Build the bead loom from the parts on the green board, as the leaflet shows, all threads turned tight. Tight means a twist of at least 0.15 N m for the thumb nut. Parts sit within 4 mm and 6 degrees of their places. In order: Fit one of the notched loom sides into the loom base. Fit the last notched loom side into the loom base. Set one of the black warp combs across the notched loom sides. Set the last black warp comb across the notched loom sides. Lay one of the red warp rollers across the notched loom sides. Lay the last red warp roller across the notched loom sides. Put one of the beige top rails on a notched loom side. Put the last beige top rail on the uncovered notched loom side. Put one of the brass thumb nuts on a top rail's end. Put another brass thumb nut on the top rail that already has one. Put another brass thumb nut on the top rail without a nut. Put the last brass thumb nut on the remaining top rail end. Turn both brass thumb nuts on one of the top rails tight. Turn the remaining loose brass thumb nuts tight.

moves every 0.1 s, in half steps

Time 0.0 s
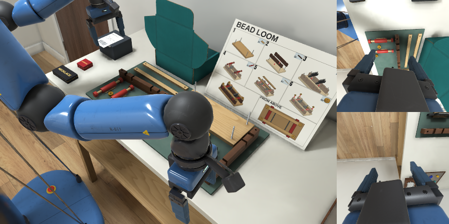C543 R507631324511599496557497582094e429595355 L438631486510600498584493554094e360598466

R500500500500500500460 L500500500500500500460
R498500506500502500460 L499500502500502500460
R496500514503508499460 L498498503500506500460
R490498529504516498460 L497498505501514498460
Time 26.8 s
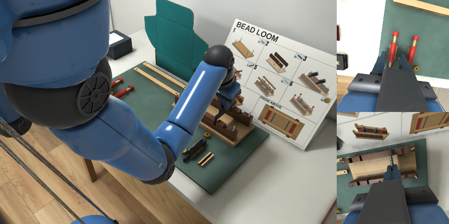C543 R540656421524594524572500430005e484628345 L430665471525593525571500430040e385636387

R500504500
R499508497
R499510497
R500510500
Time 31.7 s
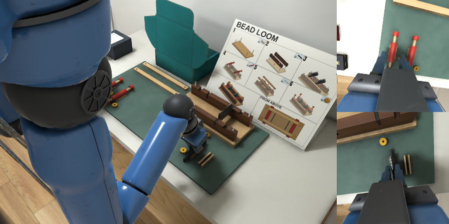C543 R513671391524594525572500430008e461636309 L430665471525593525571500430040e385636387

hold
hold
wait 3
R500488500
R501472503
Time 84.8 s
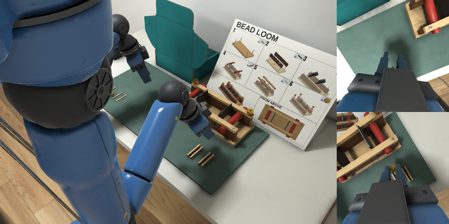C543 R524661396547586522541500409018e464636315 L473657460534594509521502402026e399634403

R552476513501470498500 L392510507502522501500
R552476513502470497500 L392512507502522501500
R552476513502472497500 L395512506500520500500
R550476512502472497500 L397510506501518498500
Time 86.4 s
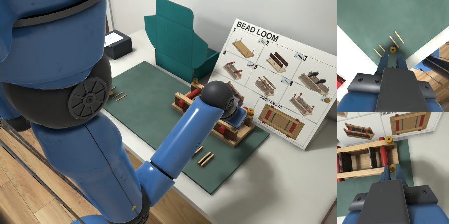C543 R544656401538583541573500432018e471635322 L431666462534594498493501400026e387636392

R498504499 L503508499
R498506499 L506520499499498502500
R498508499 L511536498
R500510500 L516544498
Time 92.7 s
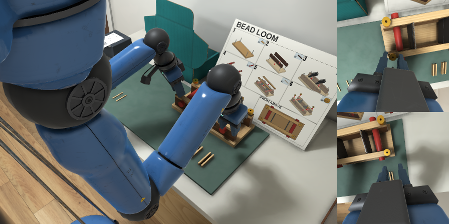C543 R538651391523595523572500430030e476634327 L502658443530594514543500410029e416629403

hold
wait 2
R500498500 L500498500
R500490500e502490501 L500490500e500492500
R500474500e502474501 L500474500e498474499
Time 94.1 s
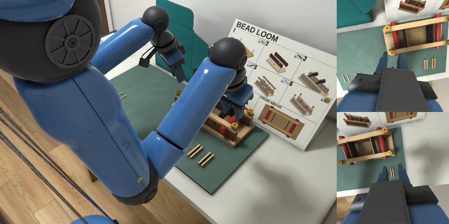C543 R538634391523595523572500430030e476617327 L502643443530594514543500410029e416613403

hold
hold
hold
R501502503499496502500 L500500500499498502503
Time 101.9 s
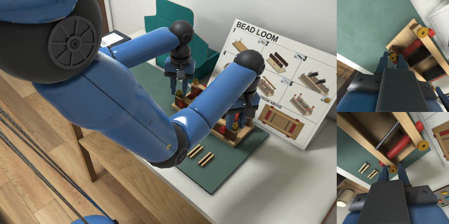C543 R544660402499600500598501521029e491610343 L502660443499600500598501482028e430606409

R498498499501392498500 L500500500500392500500
R498500499500392500500 L500498500500390500500
R500500500500392500500 L500498500502390501500
R500500500500390500500 L500500500502392501500
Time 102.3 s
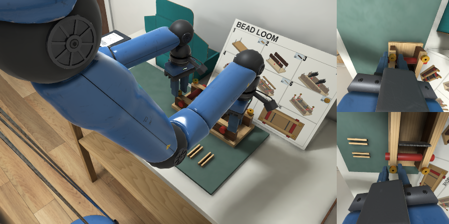C543 R544660402500600500542500591029e490610343 L502660443499600500573501568028e430605409

R500500500500392500500 L498500499501394498500
R500498500500392500472 L498500499501392498472
R500498500500392500500 L500500500500390500500
R500498500500400500500 L500498500500400500500
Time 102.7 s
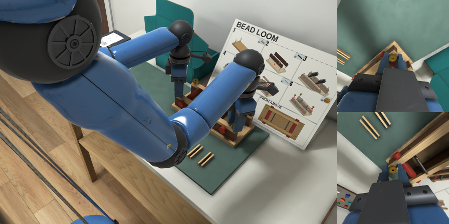C543 R544660402500600500463500593027e491610344 L502660443500600499501501600019e430606409

R500500500500436500500 L500498500502438501500
L500498500502478501500
L500498500500496500500
hold
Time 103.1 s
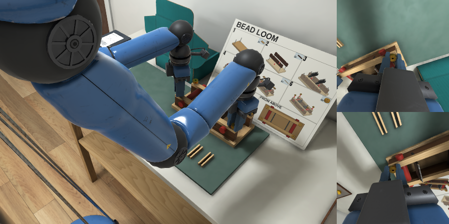C543 R544660402500600499446500584020e491610344 L502660443499600500482500598018e430606409

hold
hold
R498500499500546500500 L500498500500546500500
R498500499500592500500 L500498500500592500500
R500500500500606500500 L500498500500608500500
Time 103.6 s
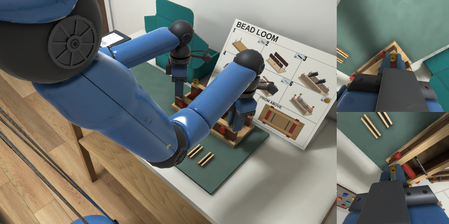C543 R544660402500600500478500598020e491610344 L502660443499600500516500599018e430606409

R500500500500606500500 L500498500498608499500
R500500500500608500500 L500498500498608499500
R500500500500610500500 L500498500500608500500
R500500500500608500500 L500498500500608500500
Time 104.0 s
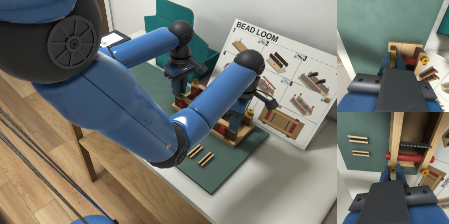C543 R544660402499600500547500588020e491610343 L502660443500600500577500564018e430606409

R500500500500608500500 L500498500498608499500
R500500500498608499500 L500498500499608502500
R500500500498608499500 L500498500500608500500
R500500500500608500500 L500498500498608499500
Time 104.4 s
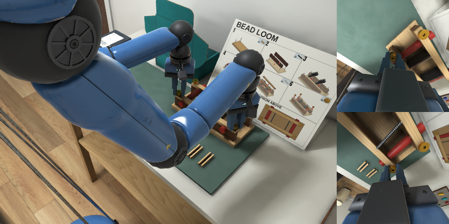C543 R544660402500600500599500516020e490610343 L502660443500600500597500477018e429606409

R500500500500608500500 L500498500499608502500
R500500500500608500500 L500498500500610500500
R500500500500610500500 L500498500498610499500
R500500500500610500500 L500498500500608500500
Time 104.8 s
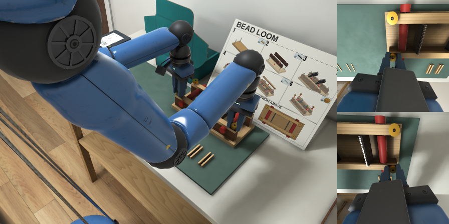C543 R544660402500600500578500438020e490610343 L502660443500600500549500413018e430606409

R500500500500608500500 L500498500500608500500
R500500500500608500500 L500498500500608500500
R500500500500608500500 L500498500500608500500
R500500500500608500500 L500498500497608501500
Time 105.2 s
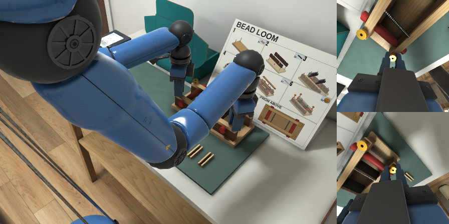C543 R544660402500600500518500402020e490611343 L502660443500600500479500402018e430606409

R500500500499608502500 L500498500497608501500
R500500500499608502500 L500500500500608500500
R500500500500608500500 L500500500500608500500
R500500500498608499500 L500500500500610500500
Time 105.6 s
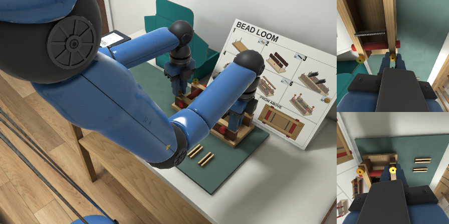C543 R544660402500600501433500426020e490610343 L502660443499600500410500457018e430606409

R500500500498610499500 L500498500500610500500
R500500500500610500500 L500498500498608499500
R500500500500608500510 L500498500497608501510
R500500500500608500508 L500498500500608500500
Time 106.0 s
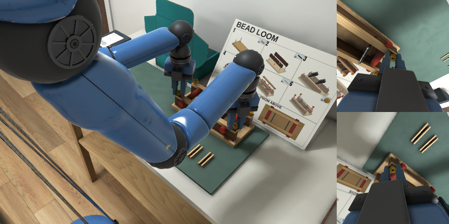C543 R544660402500600500400500500020e490610343 L502660443499600500407500538018e430606409

R500500500500594500500 L500498500500594500500
R498500499500516500500 L498500499500518500500
R498498499500434500500 L500500500500436500500
R500498500500400500500 L498500499500398500500
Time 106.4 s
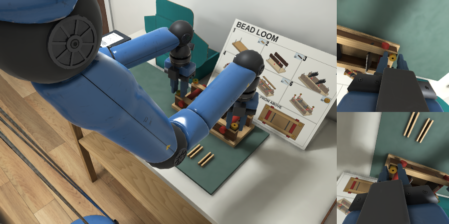C543 R544660402500600500401500514028e490611343 L502660443499600500414500551028e430606409

R500500500500392500500 L500500500500390500500
R500500500500392500500 L500500500500392500500
R500500500500392500500 L500498500500392500500
R500498500500392500500 L498500499500392500500
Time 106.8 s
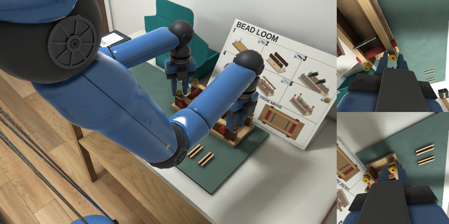C543 R544660402500600500422500438028e490610343 L502660443500600500404500472028e430606409

R500498500500390500500 L498500499502392501500
R498500499500390500500 L500500500502392501500
R498500499500392500500 L500498500500390500500
R500500500500392500500 L500498500500392500500
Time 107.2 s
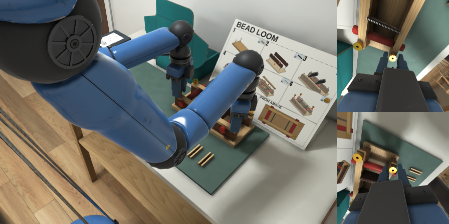C543 R544660402500600500493500400028e490611343 L502660443500600500456500410028e430606409

R500500500500392500500 L500500500500392500500
R500498500500392500500 L500500500500392500500
R500498500500392500500 L498500499500392500500
R500500500500392500500 L498500499500392500500
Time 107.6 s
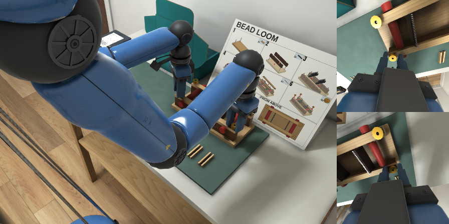C543 R544660402500600500569500427028e490611343 L502660443500600500535500406028e430606409

R500500500500392500500 L500498500500392500500
R500498500500392500500 L500498500502392501500
R498498499500392500500 L500500500502392501500
R498500499500392500500 L500500500500392500500
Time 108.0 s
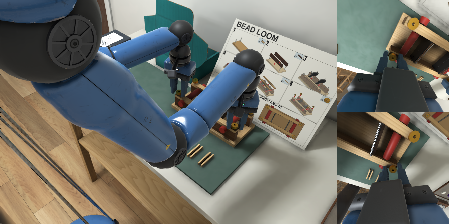C543 R544660402500600500600500500028e490610343 L502660443499600500592501462028e430606409

R500500500500392500500 L500498500500392500500
R500500500500392500500 L500498500500392500500
R500500500500392500500 L500500500500390500500
R500500500500392500500 L498500499500390500500
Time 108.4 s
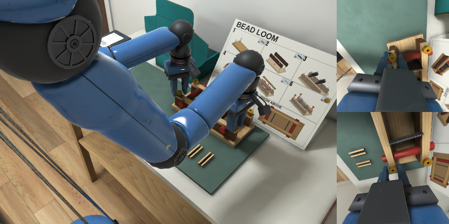C543 R544660402500600500568500574028e490610343 L502660443499600499591501542028e430606409

R500498500500392500500 L498500499502392501500
R498498499500392500500 L500500500502392501500
R500498500500392500472 L501498498501392498472
R500500500500390500500 L500498500501392498500
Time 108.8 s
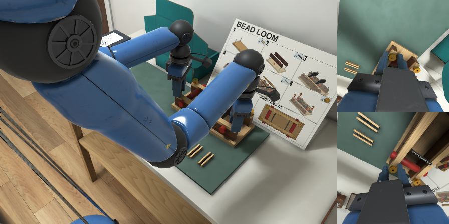C543 R544660402500600500492500600028e491610344 L502660443500600500531500595028e430606409

R500500500502398501500 L500500500500400500500
R498500499502438501500 L500500500500438500500
R500500500501478498500 L500500500500478500500
hold
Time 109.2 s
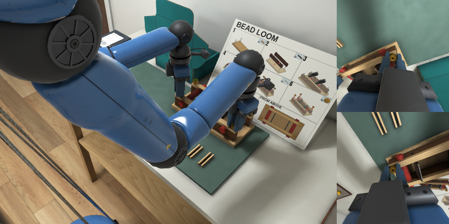C543 R544660402500600500446500584020e490610343 L502660443500600500483500599019e430606409

R500500500500500500500
hold
hold
R500500500500546500500 L498500499500546500500
R500500500500592500500 L498500499500592500500
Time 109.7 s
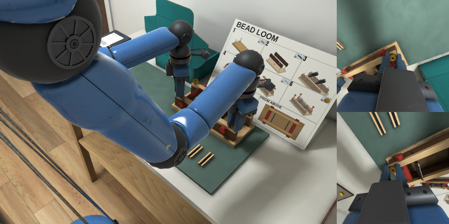C543 R544660402500600500458500591020e490610343 L502660443500600500497500600019e430606409

R500500500500608500500 L498500499500606500500
R500500500500608500500 L500500500500608500500
R500500500500608500500 L500500500500608500500
R500500500500608500500 L500500500500608500500
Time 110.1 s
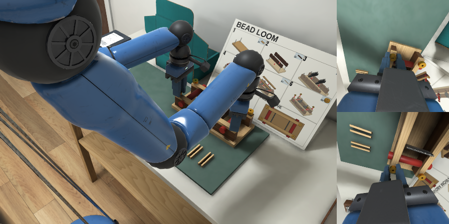C543 R544660402500600500538500593020e490610343 L502660443500600500570500571019e430606409

R500500500500608500500 L500500500500608500500
R500500500500608500500 L500500500500608500500
R500500500500608500500 L500500500500608500500
R500500500499608502500 L500500500500608500500
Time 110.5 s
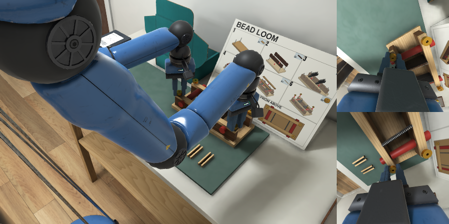C543 R544660402500600500593500536020e490610343 L502660443500600500600500497019e430606409

R500500500499608502500 L500500500499610502500
R500500500500610500500 L500500500499610502500
R500500500500610500500 L500500500498608499500
R500500500500608500500 L500500500498608499500
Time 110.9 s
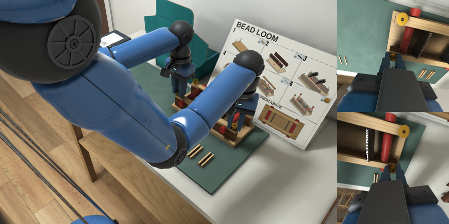C543 R544660402500600500589500455020e490610343 L502660443499600500566500425019e430606409

R500500500500608500500 L500500500500608500500
R500500500500608500500 L500500500500608500500
R500500500500608500500 L500500500500608500500
R500500500500608500500 L500500500498608499500
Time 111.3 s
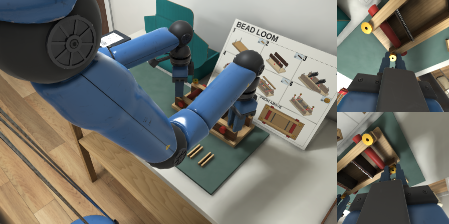C543 R544660402500600500528500404020e490611343 L502660443500600500490500401019e429606409

R500500500500608500500 L500500500497608501500
R500500500499608502500 L500500500499610502500
R500500500499610502500 L500500500500610500500
R500500500500610500500 L500500500500608500500
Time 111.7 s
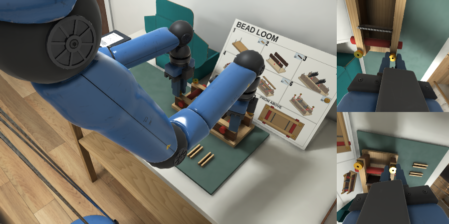C543 R544660402499600500449500414020e491610343 L502660443499600500420499441019e430606409

R500500500498608499500 L500500500500608500500
R500500500498608499500 L500500500498608499500
R500500500500608500500 L500500500498608499500
R500500500500608500510 L500500500500608500510
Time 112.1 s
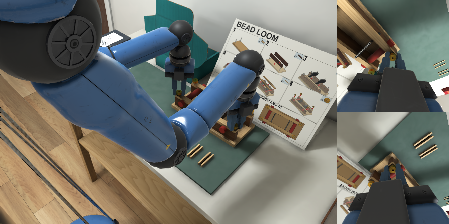C543 R544660402500600500402500479019e490610343 L502660443499600500402500518019e430606409

R500500500500608500509 L500500500500608500509
R500500500500594500500 L500500500500594500500
R500498500500518500500 L500500500500518500500
R500498500500436500500 L498498499500436500500
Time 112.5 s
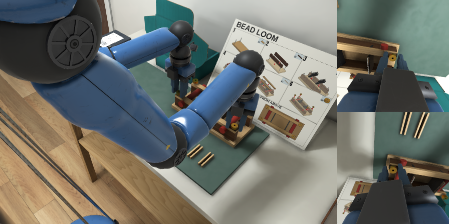C543 R544660402500600500405500532028e490610343 L502660443499600500424499565028e430606409

R500500500500398500500 L498498499500398500500
R498500499500392500500 L500500500500392500500
R498498499500392500500 L500500500500392500500
R500498500500392500500 L500498500502392501500
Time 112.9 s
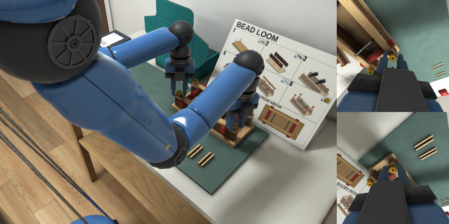C543 R544660402500600500411500455028e490610343 L502660443500600499400499492028e430606409

R500500500500390500500 L500500500502390501500
R500500500500390500500 L501500498500392500500
R498500499500392500500 L498500499500392500500
R500500500500392500500 L498498499500392500500
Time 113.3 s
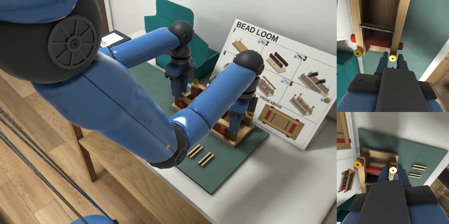C543 R544660402500600500463500407028e490610343 L502660443499600500430499428028e430606409

R500500500500392500500 L500498500502392501500
R500498500500392500500 L500500500502392501500
R500498500500392500500 L500500500500392500500
R500500500500392500500 L500500500500392500500
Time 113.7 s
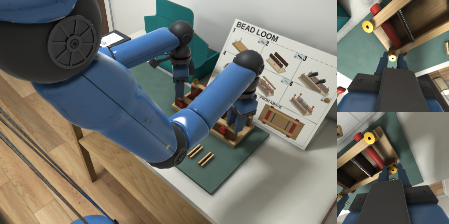C543 R544660402500600500543500410028e490610343 L502660443499600500505500400028e430606409

R498500499500392500500 L500500500500390500500
R498500499500392500500 L500498500500390500500
R500498500500392500500 L498498499502392501500
R500498500500392500500 L500500500502392501500
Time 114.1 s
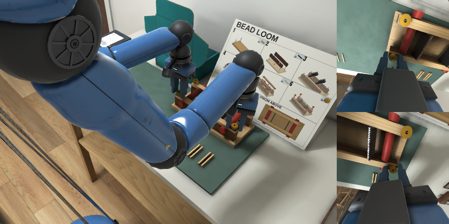C543 R544660402500600500598500480028e490611343 L502660443499600500583501444028e430606409

R500500500500392500500 L500500500500392500500
R500500500500392500500 L500500500500392500500
R500500500500390500500 L498500499500392500500
R500500500500392500500 L500498500502392501500
